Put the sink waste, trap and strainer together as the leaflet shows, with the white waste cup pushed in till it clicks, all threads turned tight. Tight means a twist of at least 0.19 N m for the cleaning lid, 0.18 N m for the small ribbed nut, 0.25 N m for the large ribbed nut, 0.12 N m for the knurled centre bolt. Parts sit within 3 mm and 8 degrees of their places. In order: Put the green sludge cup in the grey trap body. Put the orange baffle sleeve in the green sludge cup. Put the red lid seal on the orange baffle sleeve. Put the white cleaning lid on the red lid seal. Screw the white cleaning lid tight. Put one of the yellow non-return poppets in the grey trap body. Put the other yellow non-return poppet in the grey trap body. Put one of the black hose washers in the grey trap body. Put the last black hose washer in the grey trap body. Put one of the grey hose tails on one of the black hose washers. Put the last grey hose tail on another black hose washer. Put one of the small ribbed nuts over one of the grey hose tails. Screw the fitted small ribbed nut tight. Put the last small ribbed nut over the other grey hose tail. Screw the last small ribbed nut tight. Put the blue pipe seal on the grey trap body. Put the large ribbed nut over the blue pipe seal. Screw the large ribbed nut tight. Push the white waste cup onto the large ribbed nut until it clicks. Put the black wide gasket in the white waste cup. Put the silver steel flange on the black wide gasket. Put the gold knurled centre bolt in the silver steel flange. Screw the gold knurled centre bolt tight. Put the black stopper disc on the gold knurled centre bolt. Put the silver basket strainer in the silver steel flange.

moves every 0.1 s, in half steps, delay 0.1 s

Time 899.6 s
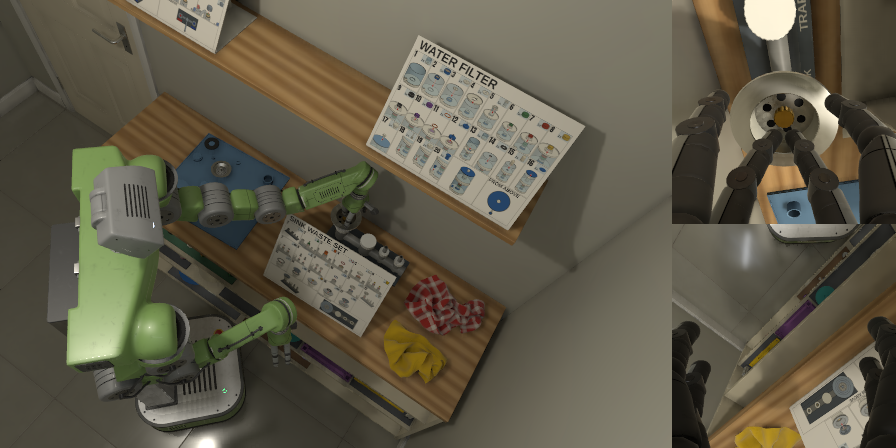C562 R503894353501600500479500598126t518426647i518574647m482574647r482426647e436859325 L561893467500600500432500427088t518549653i518445654m482492655r482509655e488845444

Lt500520494i500491496
L496506499500502500500i500491496
L496520499500506500500i500491496
L497528497500510500500t500503499i500492495
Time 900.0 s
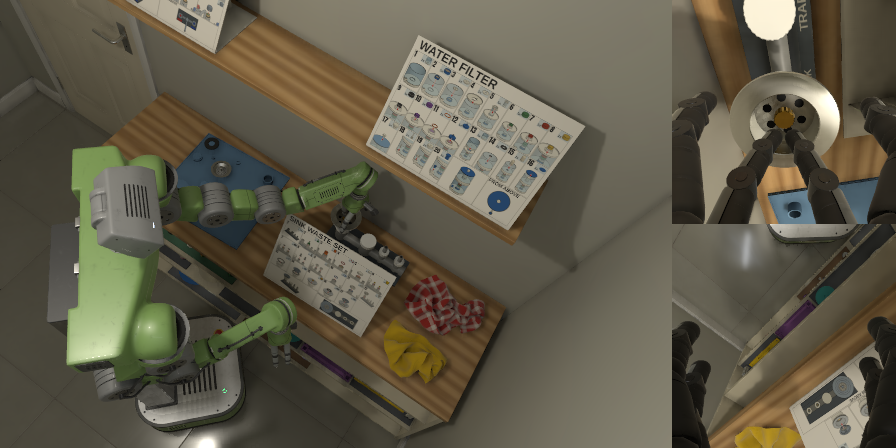C562 R503894353501600500479500598126t518426647i518574647m482574647r482426647e436859325 L561895467500600500431500428118t518569647i518435650m482492655r482509655e488845444

L496526499500510500500
L496522499501508498500t500502500i500499498
L496520499
L497516497
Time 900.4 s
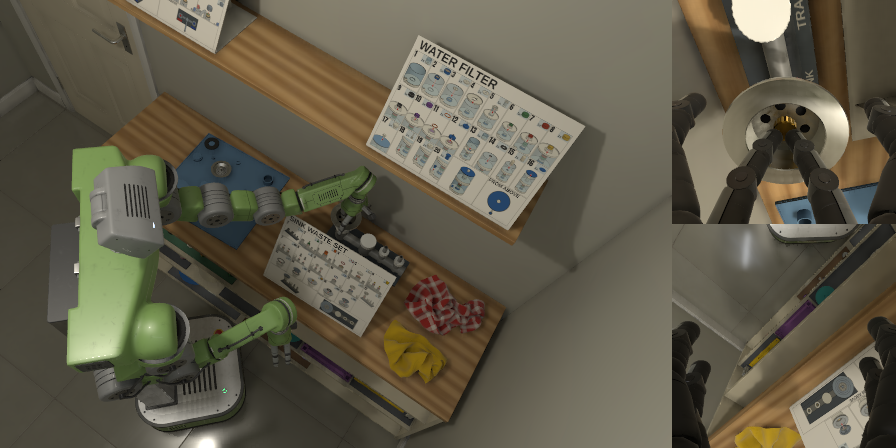C562 R503894353501600500479500598126t518426647i518574647m482574647r482426647e436859325 L561900467500600500427500432124t518571646i518431647m482492655r482509655e488847444

hold
hold
L498514499
hold
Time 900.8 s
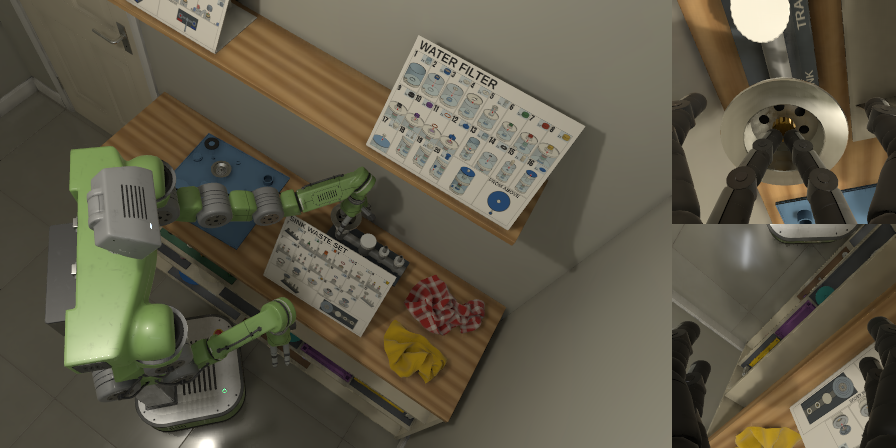C562 R502894353501600500479500598126t518426647i518574647m482574647r482426647e436859325 L561900466501600501427501432124t518571647i518431647m482492655r482508655e488847444

L496514499498508499500
L495514496498524499500
L491514495498544499500
L487514494500564500500
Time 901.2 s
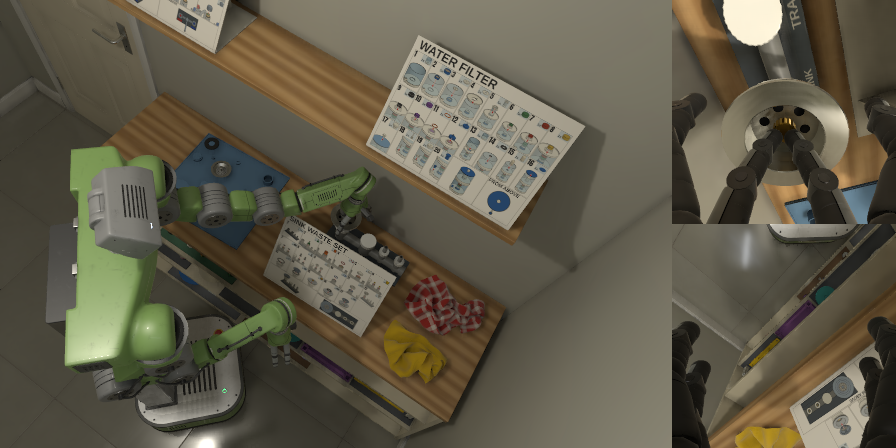C562 R502894353501600500479500598126t518426647i518574647m482574647r482426647e436859325 L561900466500600500419500441124t518571647i518431647m482492655r482508655e488847444

L485514496500582500500
L480514497498598501500
L477514500498608501500
L479514502498610499500
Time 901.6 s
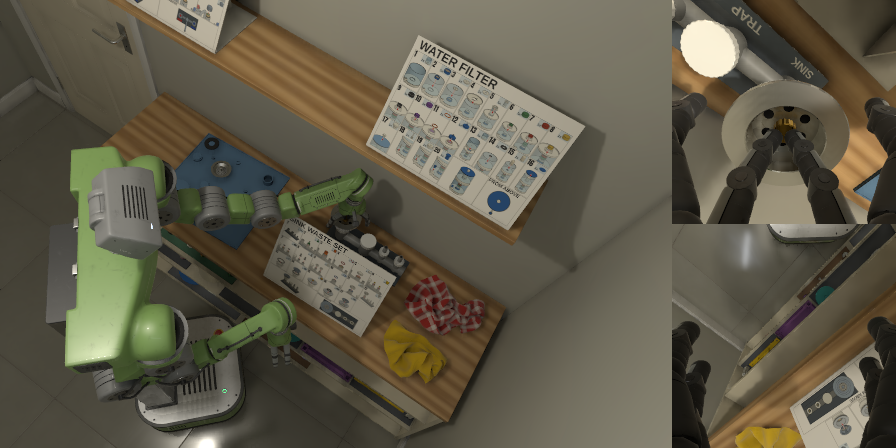C562 R503894353501600500479500598126t518426647i518574647m482574647r482426647e436859325 L558900465500600500401500510124t518571647i518431647m482492655r482509655e485851443

L479514507498610501500
L480514511498610501500
L484514514498610501500
L486514515499610502500
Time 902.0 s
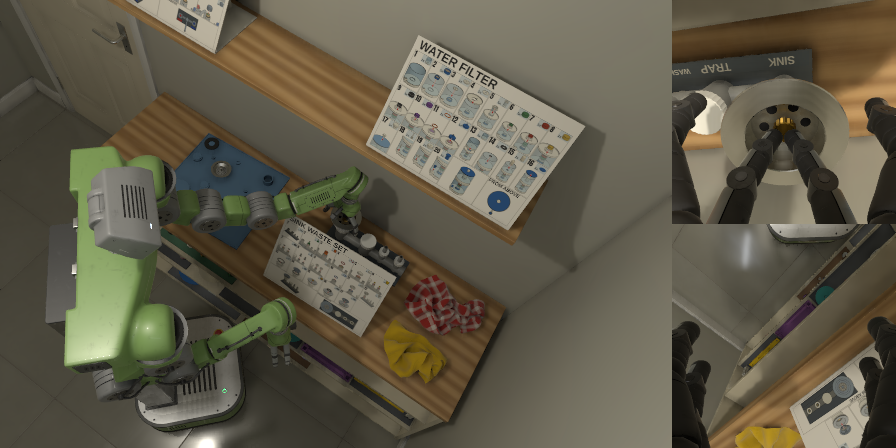C562 R502894353501600500479500598126t518426647i518574647m482574647r482426647e436859325 L555900466501600500431500572124t518571647i518431647m482492655r482508655e483853443

L489514516499610502500
L491510516499610502500r500499500
L495510517499610504500
L499510518499610504500m500501500
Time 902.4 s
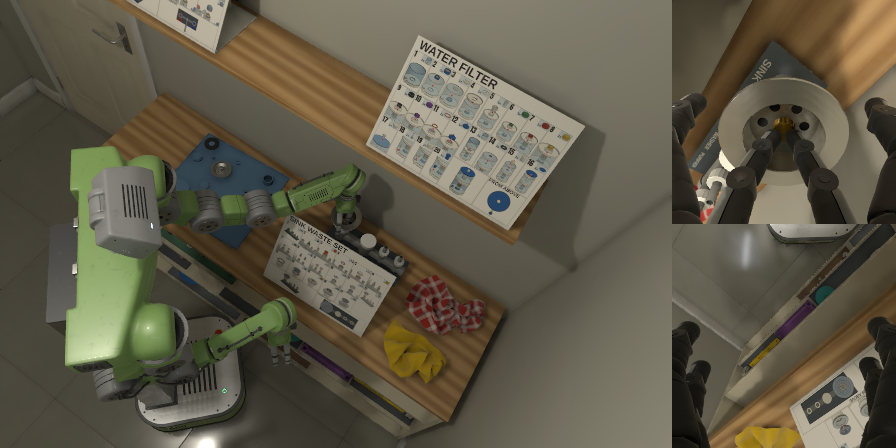C562 R502894353501600500479500598126t518426647i518574647m482574647r482426647e436859325 L553901470501600500514500599124t518571647i518431647m482491655r482509656e482852445

L503510518499610502500
L506510516499608502500m500502500
L509510513501610502500m500503499
L512510509502610501500
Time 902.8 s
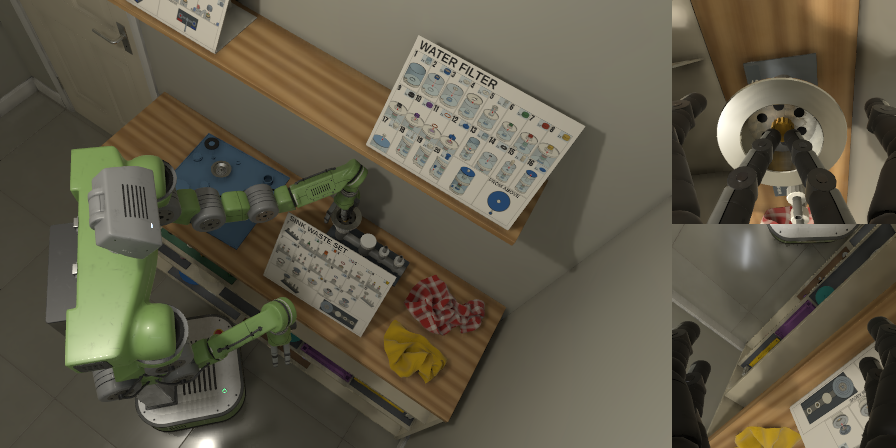C562 R503894353501600500479500598126t518426647i518574647m482574647r482426647e436859325 L555901473500600500581500559124t518571647i518431647m482490656r482508655e484847447

L512510508502610501500
L514510504502610501500
L515510500502608501500
L515510498502608501500
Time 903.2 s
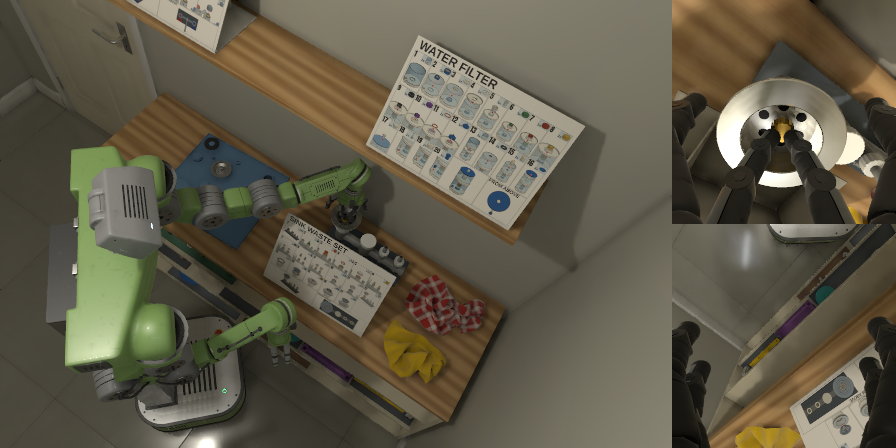C562 R503894353501600500479500598126t518426647i518574647m482574647r482426647e436859325 L559901474500600500599500483124t518571647i518431647m482490655r482508655e487841448

L514510495502610501500
L513510491500610500500
L511510489500610500500e506492493
L508510488501610498500e505502491
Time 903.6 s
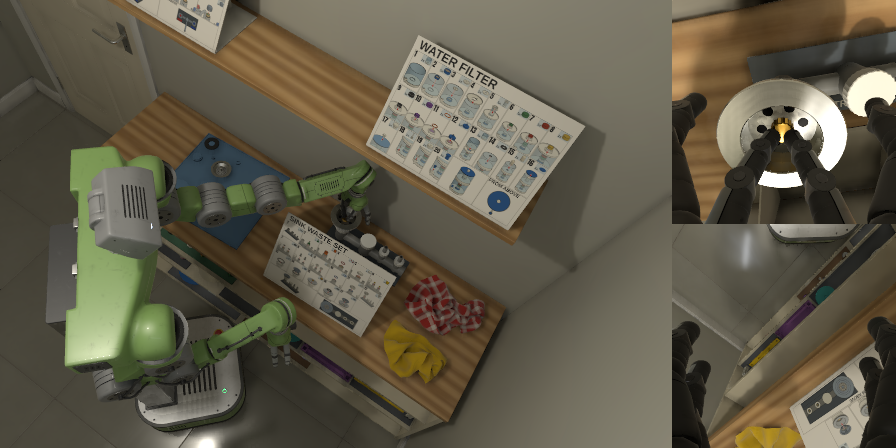C562 R502894353501600500479500598126t518426647i518574647m482574647r482426647e436859325 L562901472499600500557500418124t518571647i518431647m482490655r482508655e490835447

L504510485501610498500e501504490
L500510484501610498500
L497506487501586498500r500499500
L498496493501544498500m500502500
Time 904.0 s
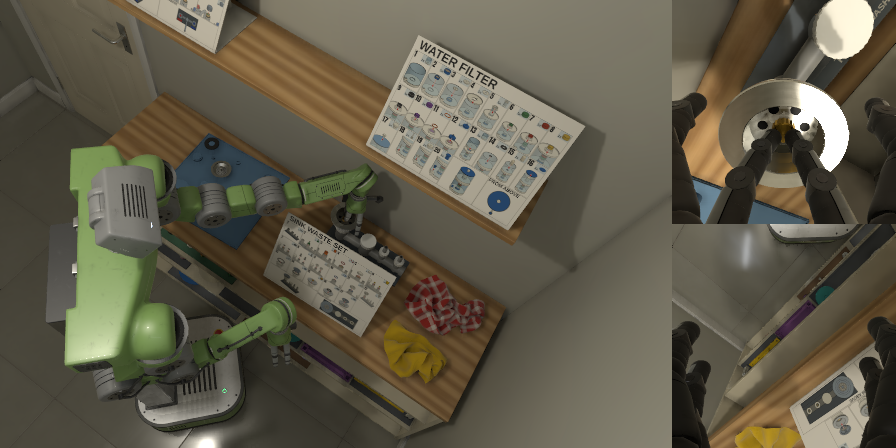C562 R503894353501600500479500598126t518426647i518574647m482574647r482426647e436859325 L562901469500600500492500400124t518571647i518431647m482491655r482509656e489835446

L499490498
hold
hold
hold
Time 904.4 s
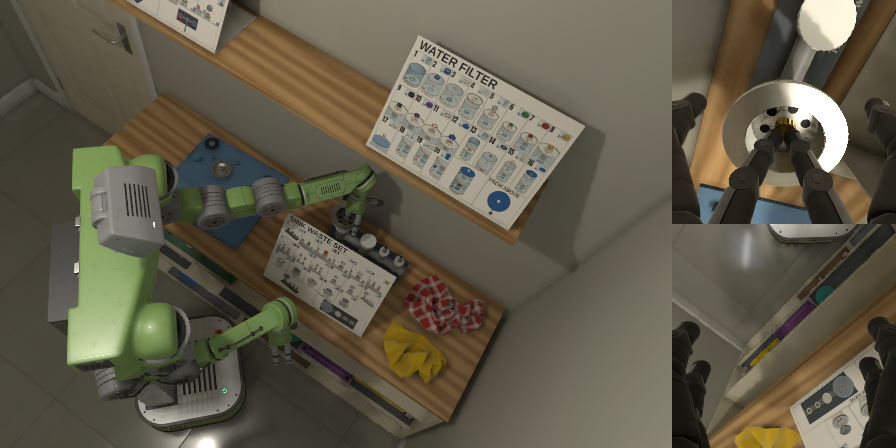C562 R503894353500600500479500598126t518426647i518574647m482574647r482426647e436859325 L563900469500600500481500402124t518571647i518431647m482492655r482508656e488836445

hold
hold
L498498501500484500500
L497498503499464502500
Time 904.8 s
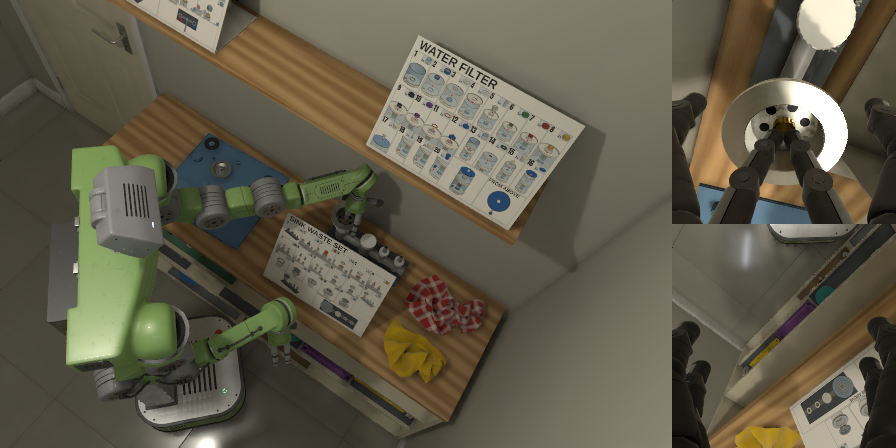C562 R503894353501600500479500598126t518426647i518574647m482574647r482426647e436859325 L563900469501600500485500401124t518571647i518431647m482492655r482508656e488836445

L496498507499444502500
L497498510500428500500
L494498513501410498500
L489498516502398501500
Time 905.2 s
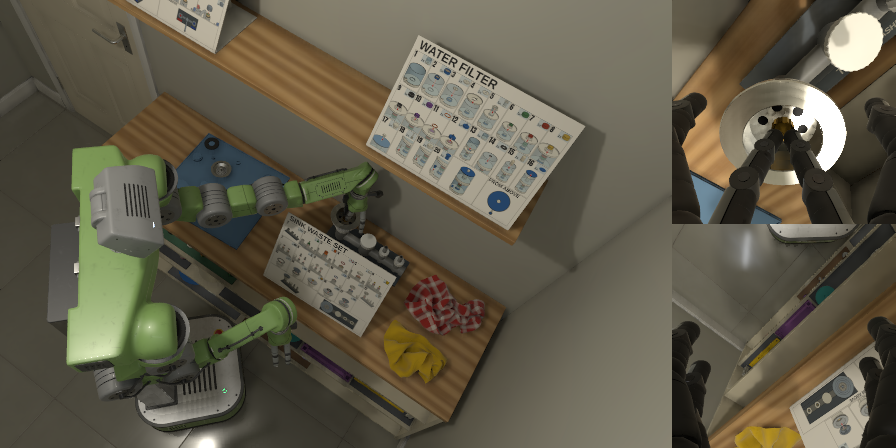C562 R503894353501600500479500598126t518426647i518574647m482574647r482426647e436859325 L562900471500600500536500407124t518571647i518431647m482492655r482508656e489836446

L486498515500392500500
L485498510500392500500
L482498505500392500500
L480498505502392501500
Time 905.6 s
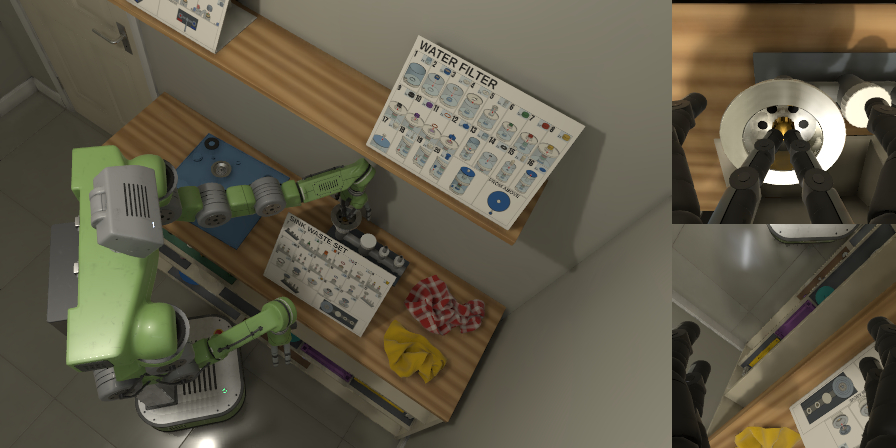C562 R503894353501600500479500598126t518426647i518574647m482574647r482426647e436859325 L560899474500600500592500461124t518571647i518431647m482492655r482508656e487840448

L479498502500392500500
L480498499500392500500
L481500495500390500500
L482500491500392500500
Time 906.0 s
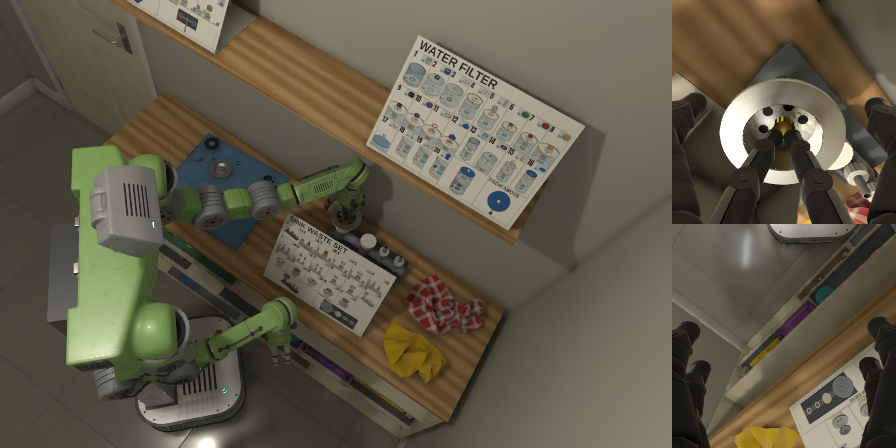C562 R503894353501600500479500598126t518426647i518574647m482574647r482426647e436859325 L556899474500600500592500540124t518571647i518431647m482492655r482508656e484847447

L483498487500392500500
L486498484499392502500
L488498482499392502500
L493498481500392500500
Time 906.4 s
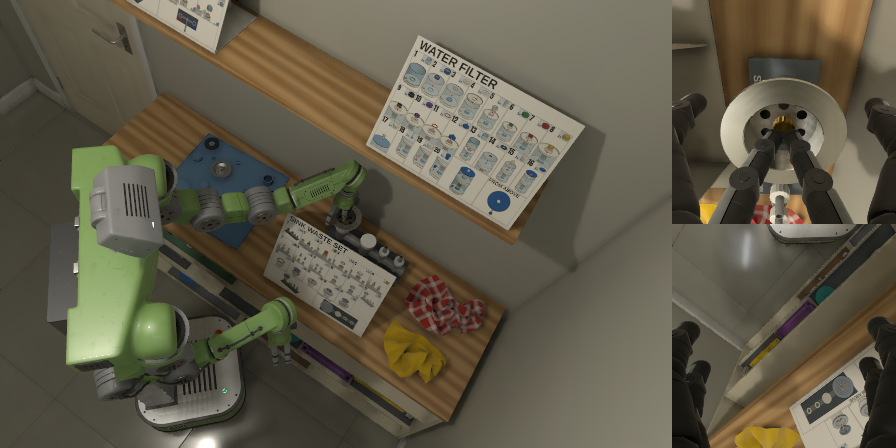C562 R503894353501600500479500598126t518426647i518574647m482574647r482426647e436859325 L553899471500600500535500594124t518571647i518431647m482492655r482508656e482851445

L497500481500390500500
L499500481500390500500
L503498482500392500500
L505498483500392500500
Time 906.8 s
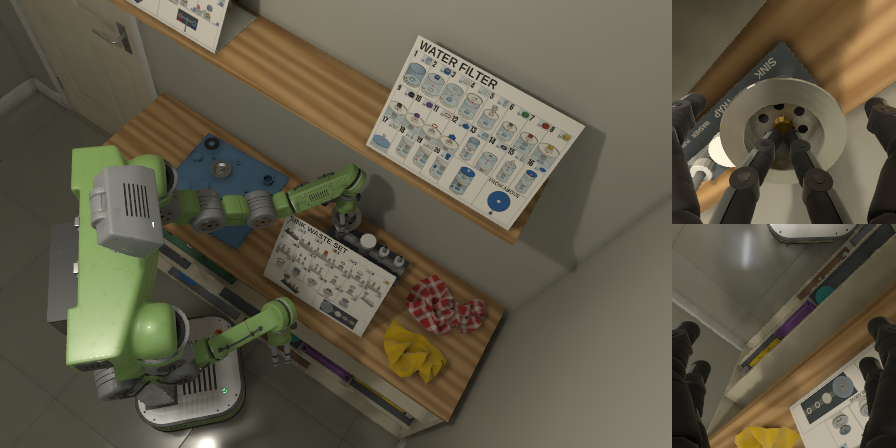C562 R503894353501600500479500598126t518426647i518574647m482574647r482426647e436859325 L554900468500600500457500590124t518571647i518431647m482492655r482508656e482854443

L508498486500392500500
L511498489500392500500
L515496492499390498500
L514498494501390498500
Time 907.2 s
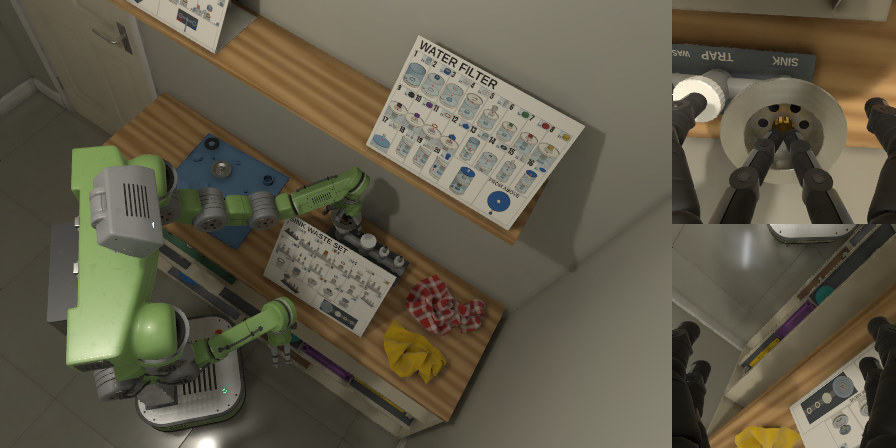C562 R503894353501600500479500598126t518426647i518574647m482574647r482426647e436859325 L556900465500600500409500541124t518571647i518431647m482492655r482508656e483853443

L513498497500392500500
L514498502500394500500
L511496505501406498500
L509498506501420498500
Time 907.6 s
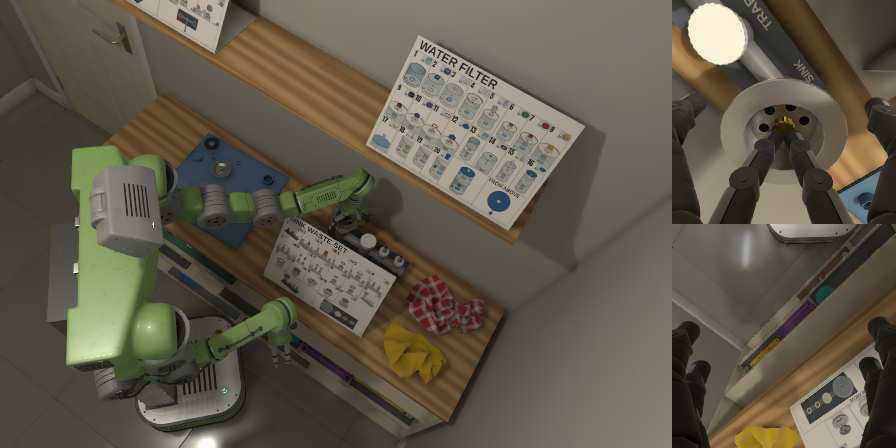C562 R503894353501600500479500598126t518426647i518574647m482574647r482426647e436859325 L560899466499600500410499457124t518571647i518431647m482492655r482508656e487848443

L503498505501444498500
L501498502501466498500
L498508499501484498500
L498516499500494500500
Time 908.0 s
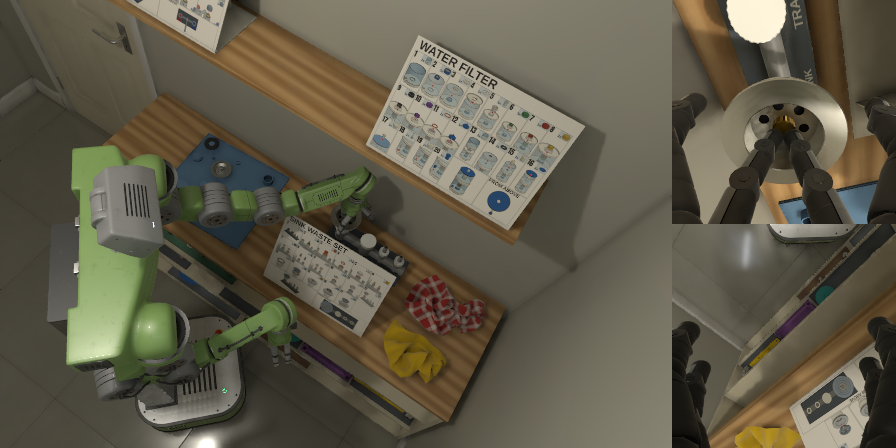C562 R503894353501600500479500598126t518426647i518574647m482574647r482426647e436859325 L561900466500600500426500433124t518571647i518431647m482492655r482508656e487847444

L496514499
Lr500498500
hold
Lm500502500
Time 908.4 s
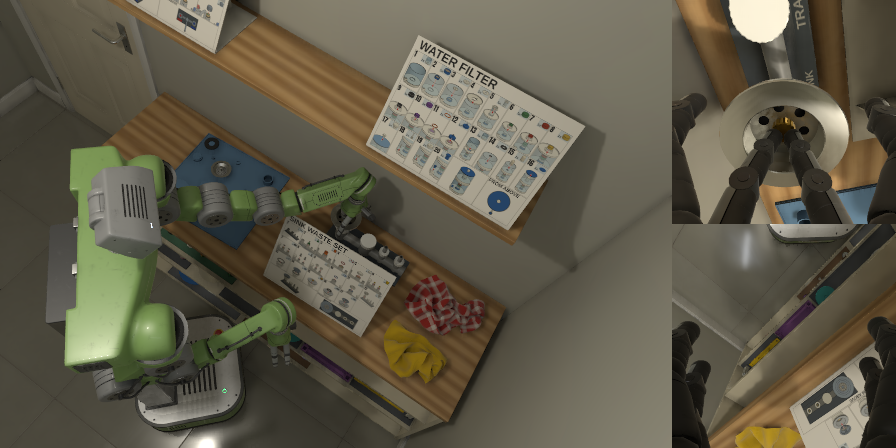C562 R502894353501600500479500598126t518426647i518574647m482574647r482426647e436859325 L561901466500600501427500432124t518571647i518431647m482491655r482508656e488846444

L496510499498504499500
L494510498498518499500
L491510495498534499500
L489510495500556500500
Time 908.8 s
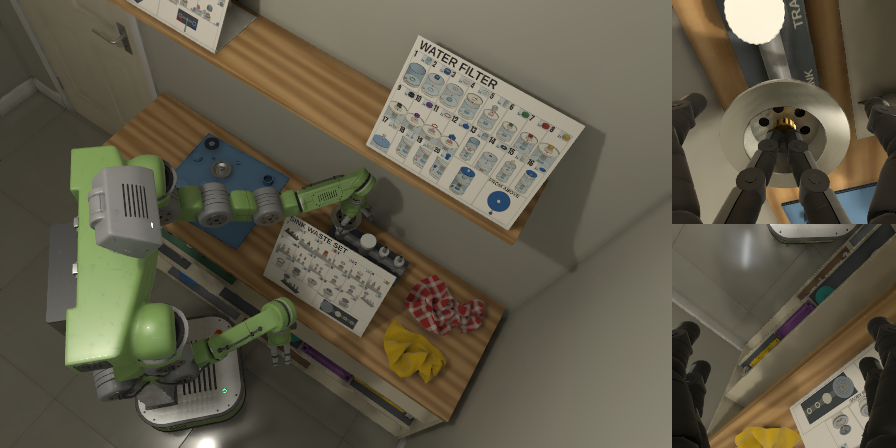C562 R503894353501600500479500598126t518426647i518574647m482574647r482426647e436859325 L561901466500600500419501441124t518571647i518431647m482492656r482508656e487847443

L488510492499574502500
L483510493499592502500
L479510494498604501500
L477510500498610501500
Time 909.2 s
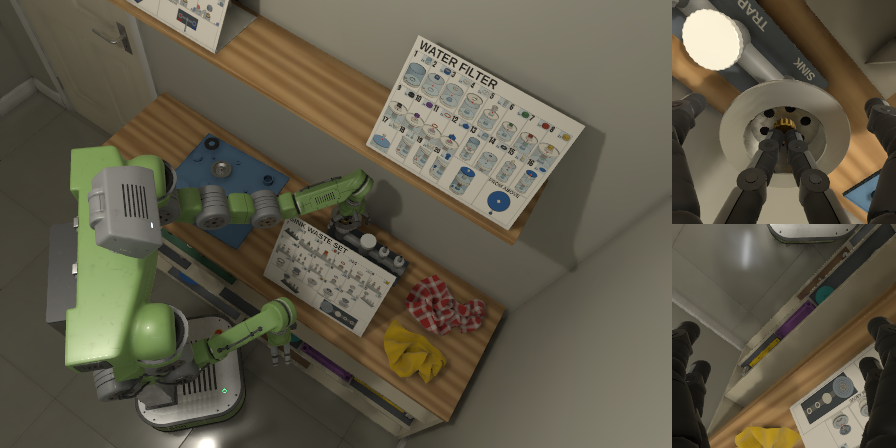C562 R503894353501600500479500598126t518426647i518574647m482574647r482426647e436859325 L558901465500600501400500500124t518571647i518431647m482493656r482508656e485851442

L479510502498610501500
L479510507499610502500
L481510509499610502500
L484510512499612502500
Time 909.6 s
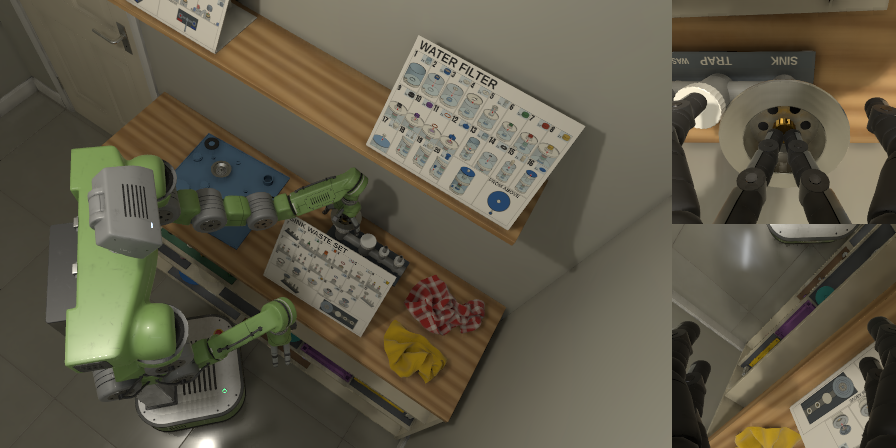C562 R503894353501600500479500598126t518426647i518574647m482574647r482426647e436859325 L555901466501600501431500572124t518571647i518431647m482493656r482508656e482854443

L488508515499612504500
L491508516499610504500
L495510517499610502500
L497510518499612502500
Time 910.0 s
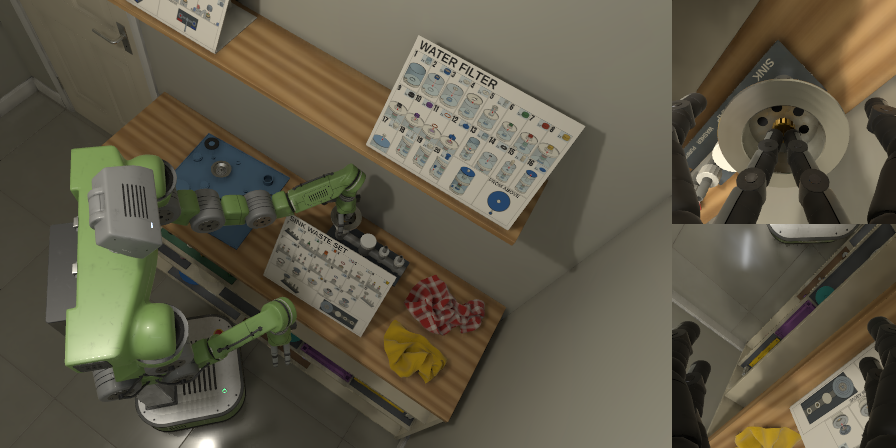C562 R503894353501600500479500598126t518426647i518574647m482574647r482426647e436859325 L553901470501600500504500600124t518571647i518431647m482492656r482507655e481853445

L500510516499612502500e506490510
L504510516501610502500e510488509
L507510512501610502500e512484508
L509510511501610502500
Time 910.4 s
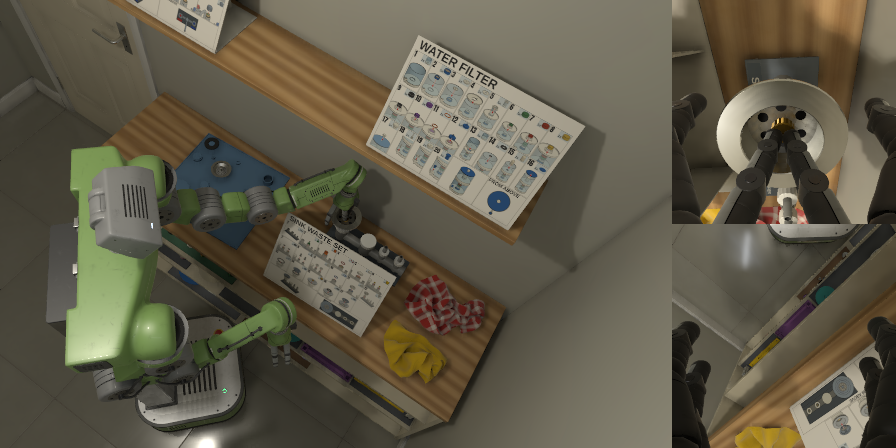C562 R503894353501600500479500598126t518426647i518574647m482574647r482426647e436859325 L555901473501600500575500567124t518571647i518431647m482492656r482507655e483849447

L512510508501610502500
L514510504502610501500
L514510502500612500500
L513510497500612500500r500501500
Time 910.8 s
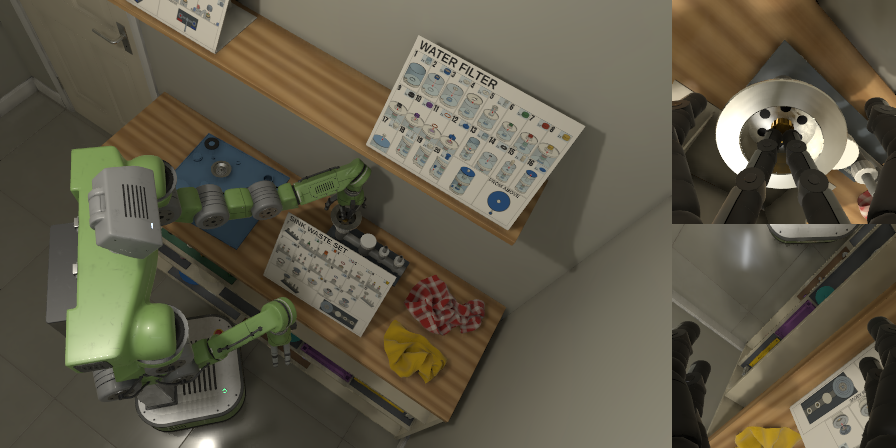C562 R503894353501600500479500598126t518426647i518574647m482574647r482426647e436859325 L558901474500600499600500493124t518571647i518431647m482491656r482506655e486843448

L514510495502610501500
L513510491502610501500
L511510489502610499500
L508510486501610498500
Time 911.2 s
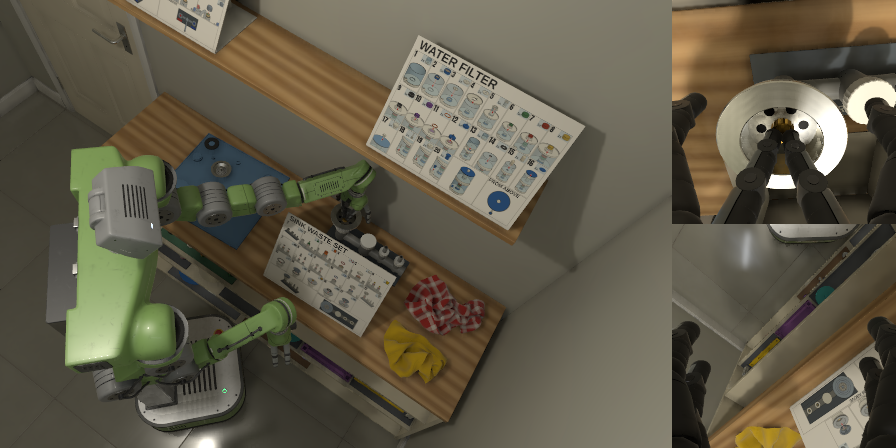C562 R503894353501600500479500598126t518426647i518574647m482574647r482426647e436859325 L562901472500600500564500423124t518571647i518431647m482491656r482506655e489837447

L504510485500610500500
L500510484500612500500
L496508484501604498500
L494498490501566498500
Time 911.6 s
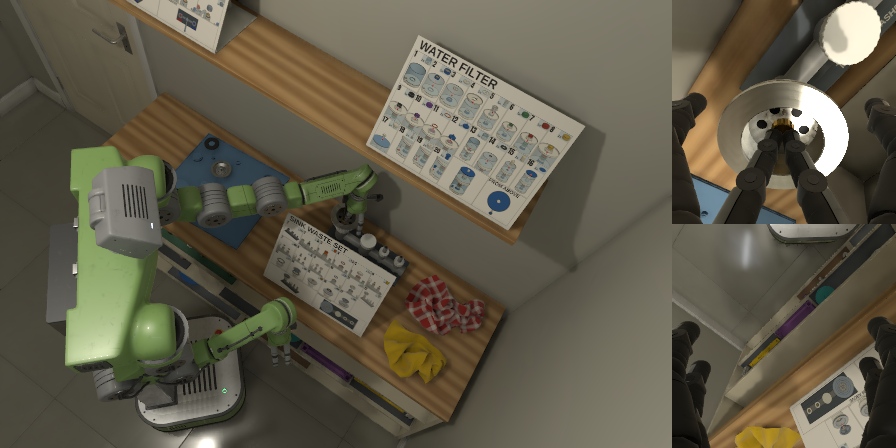C562 R503894353501600500479500598126t518426647i518574647m482574647r482426647e436859325 L562901469500600500491500400124t518571647i518431647m482492656r482507655e489836445

L497490495500526500500
L498490499r500497499
hold
Lr500499500
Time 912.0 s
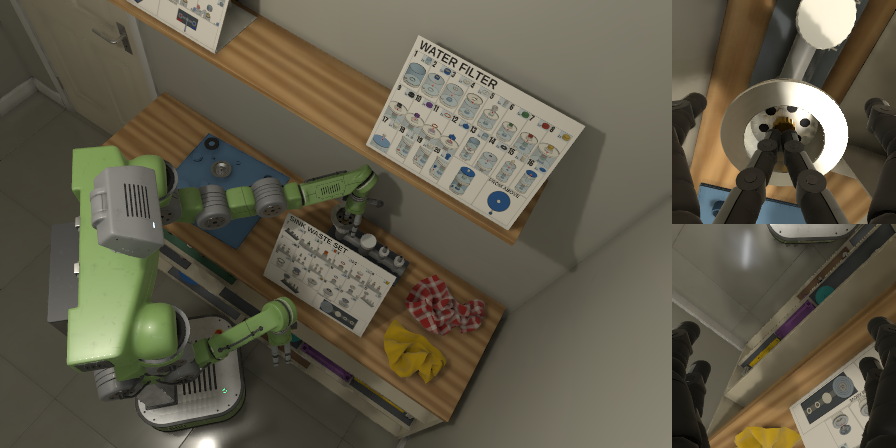C562 R503894353500600500479500598126t518426647i518574647m482574647r482426647e436859325 L562900469500600500480500402124t518571647i518431647m482491656r482503654e489836445

hold
hold
L498498499500484500500
L497498503500464500500
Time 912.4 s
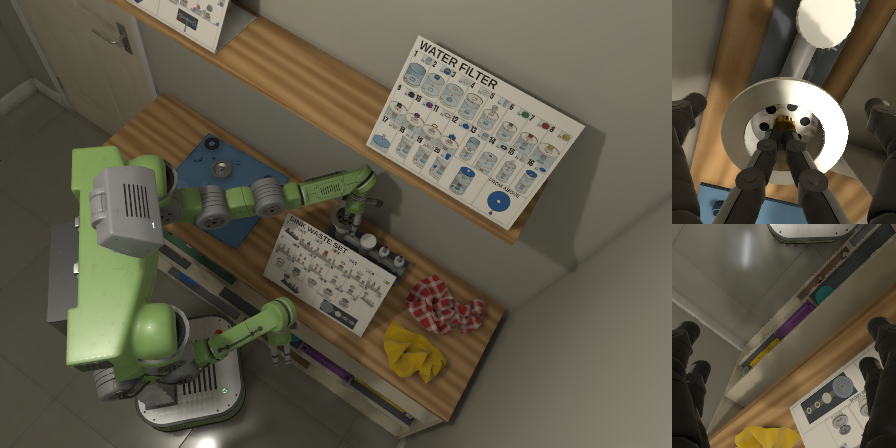C562 R503894353501600500479500598126t518426647i518574647m482574647r482426647e436859325 L562900469500600500484500401124t518571647i518431647m482491656r482505655e489836445

L498498508500444500500
L497498510501428498500
L494498513501410498500
L490500514500398500500
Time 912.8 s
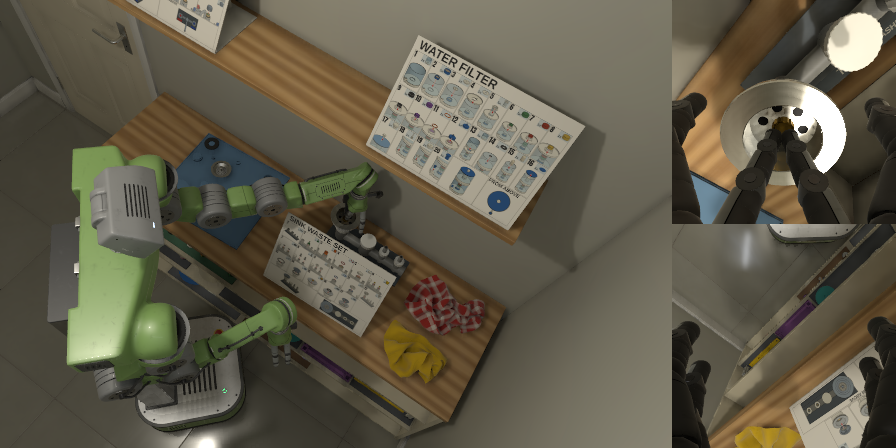C562 R503894353501600500479500598126t518426647i518574647m482574647r482426647e436859325 L562900471500600500535500407124t518571647i518431647m482491656r482505655e489837446

L488498515500392500500
L484498512500390500500
L481498507500390500500
L481498503500392500500
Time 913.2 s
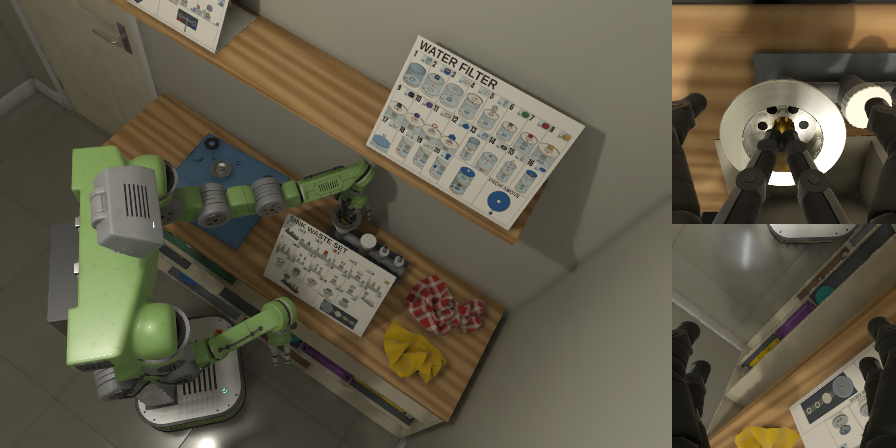C562 R503894353501600500479500598126t518426647i518574647m482574647r482426647e436859325 L560900474500600500592500461124t518571647i518431647m482491656r482505655e487841448

L479498501500392500500
L478500498500392500500
L479500494500390500500
L482498491500392500500
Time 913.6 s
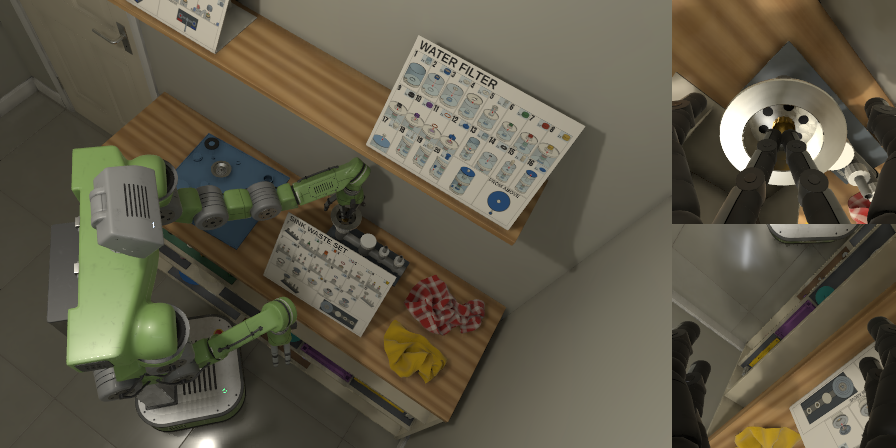C562 R503894353501600500479500598126t518426647i518574647m482574647r482426647e436859325 L556900474500600500595500530124t518571647i518431647m482491656r482505655e485846447

L485498488499392502500
L485498486499392502500
L488498482500390500500
L491500481500390500500
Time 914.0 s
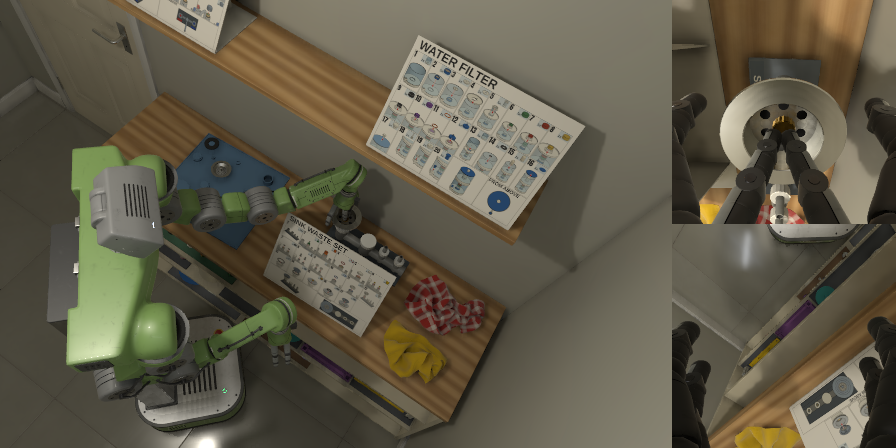C562 R503894353501600500479500598126t518426647i518574647m482574647r482426647e436859325 L553900472500600500545500589124t518571647i518431647m482491656r482505655e482851446

L497498481500392500500
L499498481499392502500
L503498482500390500500
L507498483500390500500
